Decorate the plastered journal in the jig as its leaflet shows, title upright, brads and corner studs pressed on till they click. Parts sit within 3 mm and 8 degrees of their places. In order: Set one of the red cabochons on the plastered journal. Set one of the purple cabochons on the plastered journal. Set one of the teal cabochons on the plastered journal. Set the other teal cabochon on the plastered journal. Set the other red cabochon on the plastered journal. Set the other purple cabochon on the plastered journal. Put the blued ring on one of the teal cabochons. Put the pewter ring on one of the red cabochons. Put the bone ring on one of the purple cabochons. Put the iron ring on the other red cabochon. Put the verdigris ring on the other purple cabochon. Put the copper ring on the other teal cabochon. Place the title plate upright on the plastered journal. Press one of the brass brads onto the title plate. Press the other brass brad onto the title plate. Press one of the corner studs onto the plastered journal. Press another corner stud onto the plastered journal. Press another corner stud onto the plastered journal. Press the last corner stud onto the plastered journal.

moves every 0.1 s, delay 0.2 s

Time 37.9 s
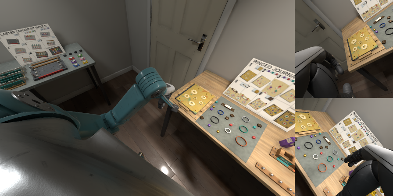C551 R623592261500600500557500582096t515488623i521606624m504606625e615587183 L529602324500600500443500418014t517473606i517433608m506457574e466606297 E534551

B533458461
B537453457
B539450454
B540448452
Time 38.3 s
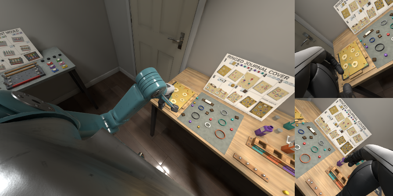C551 R622591259500600500559500581096t515488623i521606624m504606625e612585180 L530601324500600500441500419014t517473606i517433608m506457574e466605298 E534551

B540448451
B539449453
B537453456
R499500500 B534457460
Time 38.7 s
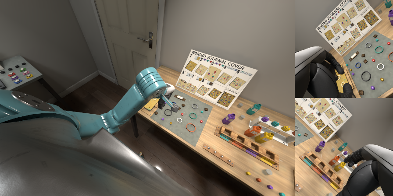C551 R622591261500600500559500581096t515488623i521606624m504606625e611585182 L530601326500600500441500419014t517473606i517433608m506457574e466604301 E534551

B529463465
B524469471
B518477478
B511486486
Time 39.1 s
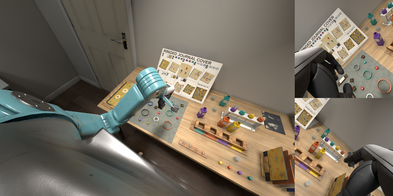C551 R619590261500600500558500582096t515488623i521606624m504606625e609584182 L526600324499600500442500418014t517473606i517433608m506457574e462603298 E534551

B505495495
hold
hold
hold
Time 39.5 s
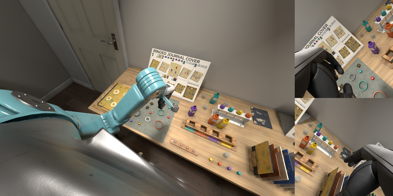C551 R614593264500600500555500583096t515488623i521606624m504606625e607587185 L519603324500600500445500417014t517473606i517433608m506457574e456607296 E534551

hold
hold
hold
hold
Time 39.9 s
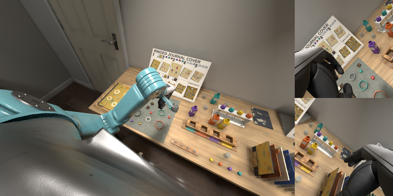C551 R615591262500600500556500583096t515488623i521606624m504606625e607586184 L521601324500600500444500417014t517473606i517433608m506457574e457605296 E534551

R500505500e502503498 L500505500e502506497
R500514500e504508497 L500514500e504516495
R500522500e505515496 L500522500e505524494
R501527501e504518495 L501526501e495522507
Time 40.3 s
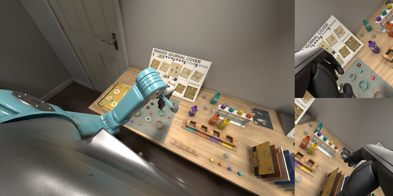C551 R616595265500600500556500583096t515488623i521606624m504606625e610589185 L522606326500600500444500417014t517473606i517433608m506457574e460610296 E534551

R501528500e503518494 L501527500e483514523
R500524500e504517496 L500524500e483511527
R499521500500500500500e505517498 L499522500e489512523
R500518500e507516499 L500519500e494513520
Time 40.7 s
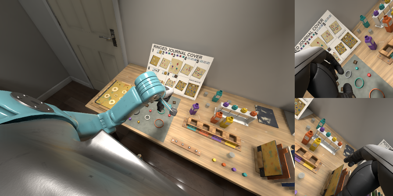C551 R612595261500600500557500582096t515488623i521606624m504606625e606585179 L519605323499600500443500418014t517473606i517433608m506457574e451606301 E534551

R500513500e508512500 L500513500e499512518
Re506503499 Le501506511
hold
L500499500
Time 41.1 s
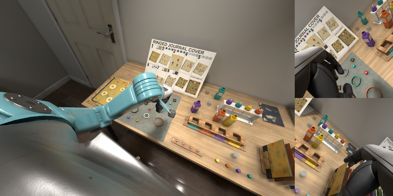C551 R612593259500600500556500583096t515488623i521606624m504606625e609582177 L518603321500600500444500417014t517473606i517433608m506457574e450603305 E534551

hold
R500501500
hold
L503504503
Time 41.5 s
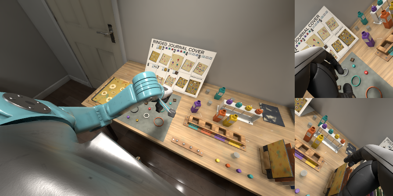C551 R612592259500600500556500583096t515488623i521606624m504606625e609581177 L518602321500600500444500417014t517473606i517433608m506457574e449602305 E534551

L508510508
L514520514
L518529519500499500500
L521536521
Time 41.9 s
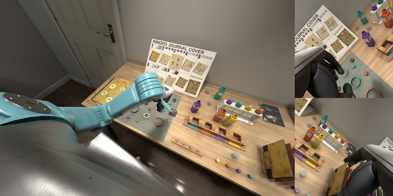C551 R612592259500600500556500583096t515488623i521606624m504606625e609581177 L521606324499600500444500417014t517474606i517433608m506457574e449602305 E534551

L522540522500499499500
L520544521500499499500
L518546519
L515546516501499499500
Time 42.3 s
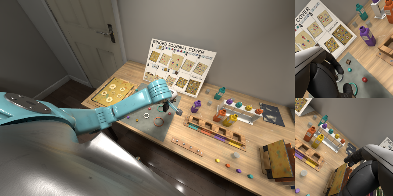C551 R612592259500600500556500583096t515488623i521606624m504606625e609581177 L530622333499600499445499416014t517474606i517432608m506457574e450603303 E534551

L511544512
L506537506501499499500
L503527502e499502496
L501515501
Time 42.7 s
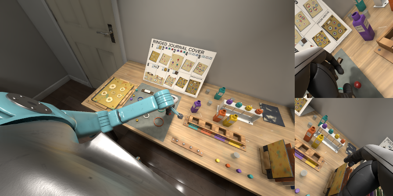C551 R612592259500600500556500583096t515488623i521606624m504606625e609581177 L534640338500600500446500416014t517474606i517432608m506457574e451605299 E534551

L500506501500500500500
L500501500
hold
hold
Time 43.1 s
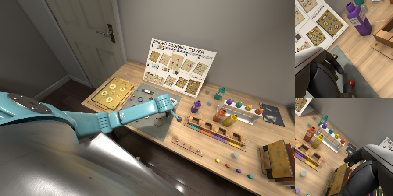C551 R612592259500600500556500583096t515488623i521606624m504606625e609581177 L535644338500600500446500416014t517474606i517432608m506457574e451605299 E534551

L499507501
L499513501
L499515501
L500513500
L500508500
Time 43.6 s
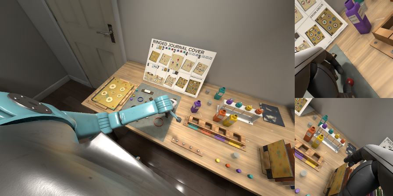C551 R612592259500600500556500583096t515488623i521606624m504606625e609581177 L535647339500600500446500416014t517474606i517432608m506457574e451605298 E534551

hold
hold
Lt500497500i500503500
Lt500495500i500505500
hold
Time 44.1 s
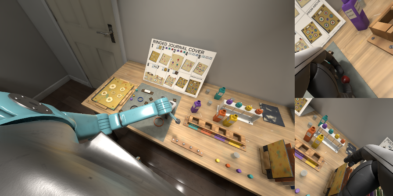C551 R612592259500600500556500583096t515488623i521606624m504606625e609581177 L535650339500600500446500416013t517473606i517433608m506457574e451606298 E534551

Li501505500
Li501505500
Lt500498500i501505500
Lt500497500i500503500
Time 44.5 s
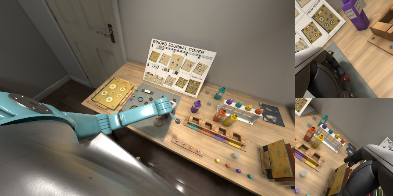C551 R612592259500600500556500583096t515488623i521606624m504606625e609581177 L535650339500600500446500416006t517469607i518439608m506457574e451606298 E534551

Lt500499498i500502498
Lt501495496i501506496m500500497
Lt501492495i502509495
Lm500500497
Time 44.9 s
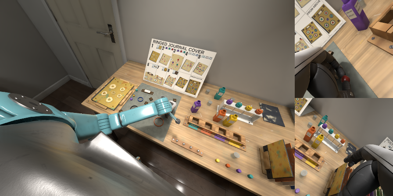C551 R612592259500600500556500583096t515488623i521606624m504606625e609581177 L534650339500600500446500416004t518468606i518441607m506457573e451606298 E534551

Lt501491496i502510495m500500497
Lm500500497
Lm500500497
hold
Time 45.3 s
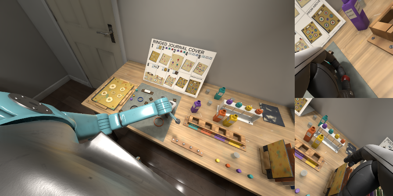C551 R612592259500600500556500583096t515488623i521606624m504606625e609581177 L534650339500600500446500416003t518467606i519441608m506456569e451606298 E534551

Lm500500497
L500497500
L500491500m500500497
L495484501
L486479503
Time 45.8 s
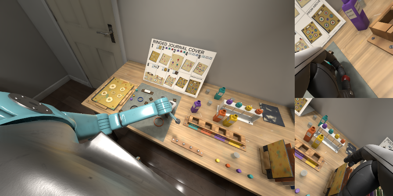C551 R612592259500600500556500583096t515488623i521606624m504606625e609581177 L534649339500600500446500416003t518467606i519441608m507456565e451606298 E534551

L473479507m500499499
L460481511
L451485513
L447489513e449485505
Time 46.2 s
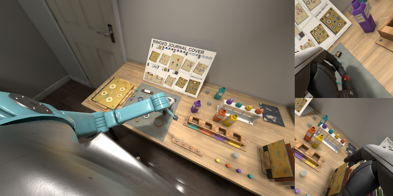C551 R611592257500600500555500584096t515488623i521606624m504606625e610580175 L525640337500600500448500415004t518467606i519441608m507456563e440603296 E534551

L445492513e447480504
L445494514
L445495514
L445497514
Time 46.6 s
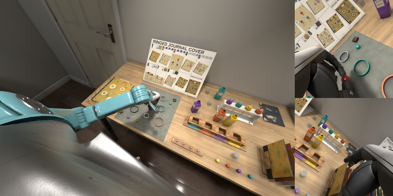C551 R612592259500600500556500583096t515488623i521606624m504606625e609581177 L505636346500600500446500416004t518467606i519441608m506455563e420596302 E534551

L445498514
L445499514
L445499514
L444501513
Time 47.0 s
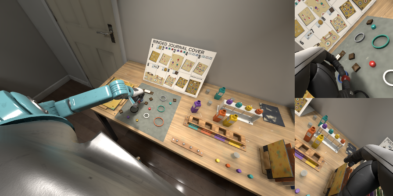C551 R612592259500600500556500583096t515488623i521606624m504606625e609581177 L482635352500600500446500416004t518467606i519441608m506455563e400582300 E534551

L444502513
L445503514
L448504514
L450506512
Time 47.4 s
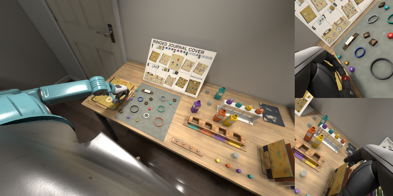C551 R612592259500600500556500583096t515488623i521606624m504606625e609581177 L459635358500600500446500416004t518467606i519441608m506455563e387562298 E534551

L457508510
L469510507
L483508504
hold
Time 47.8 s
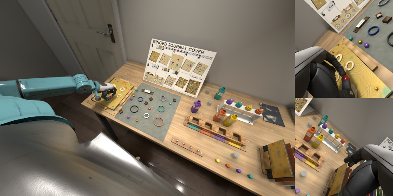C551 R612592259500600500556500583096t515488623i521606624m504606625e609581177 L440638363501600500446500416004t518467606i519441608m506455563e384555296 E534551

L499501500
hold
hold
L500505500
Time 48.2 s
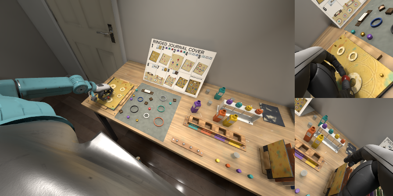C551 R612592259500600500556500583096t515488623i521606624m504606625e609581177 L437639363500600500446500416004t518467606i519441608m506455563e384554296 E534551

L501510500
L501511500
L501509500
L500508499
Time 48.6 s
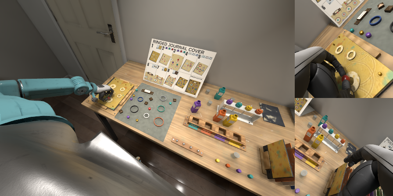C551 R612592259500600500556500583096t515488623i521606624m504606625e609581177 L437643363500600500446500416004t518467606i519441608m506455563e384556297 E534551

L500507500t501494498i501508496
L500504500t500498499i500503499
Lt500501500i500499500
Lt500501500i500498500
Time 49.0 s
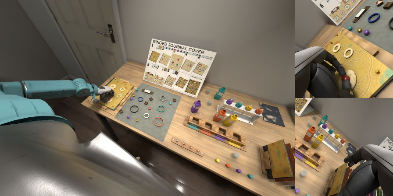C551 R612592259500600500556500583096t515488623i521606624m504606625e609581177 L437645364500600500446500416004t518467607i519441608m506455563e385557298 E534551

Lt500502500i500497500
Lt500503501i500497501
Lt499506501i499492501m500500502
Lt499507500i499491501m500501506
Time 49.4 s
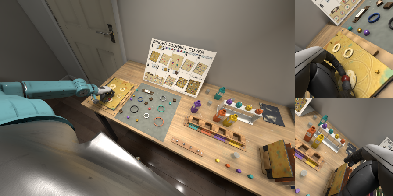C551 R611592257500600500555500583096t515488623i521606624m504606625e610580175 L435644359500600500448500415007t518469606i519439607m506455563e384557292 E534551

Lt498507500i498492500m500502507
Lt499505500i498494500m500501507
Li497496501m500500505
Lt500501500i499500500
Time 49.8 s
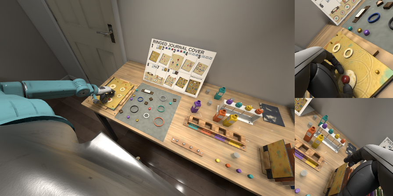C551 R611592257500600500555500583096t515488623i521606624m504606625e610580175 L435644359500600500448500415017t517476606i518431607m506457571e384557292 E534551

L499500499t500495499i500505499m500499500
Lt500491498i501508498m500500497
Lt501490497i502509497
Lt501492498m500500497
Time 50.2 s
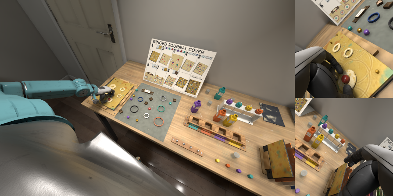C551 R611592257500600500555500584096t515488623i521606624m504606625e610580175 L435644358500600500448500415012t517473605i518435606m506456572e384556291 E534551

Lt500504502i499495503m500500502
Li498493504m500500504
Lt500507502
Lt500503501
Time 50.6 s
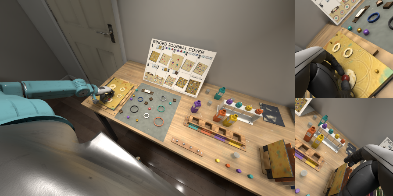C551 R612592259500600500556500583096t515488623i521606624m504606625e609581177 L437645363500600500446500416010t517471606i518435607m507457572e385557297 E534551

L500498500
L500493501i500498501
L502488500i500499500
L504483497e495494493
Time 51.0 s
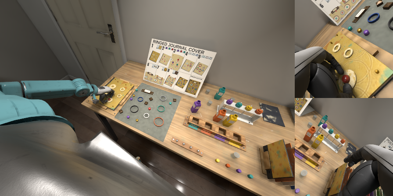C551 R612592259500600500556500583096t515488623i521606624m504606625e609581177 L437644363500600500446500416015t517474606i517432608m507457574e385556297 E534551

L512481489500502500500e494497489
L523483479500505500500i500501500e495508484
L533487470500509500500e498513486
L540492466500512500500
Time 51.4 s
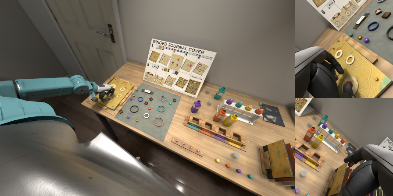C551 R612592259500600500556500583096t515488623i521606624m504606625e609581177 L442637359500600500443500418015t517474607i517432608m507457574e383556293 E534551

L542497463500514500500
L543502463500515499500
L541508464500514499500
L537515467499512500500
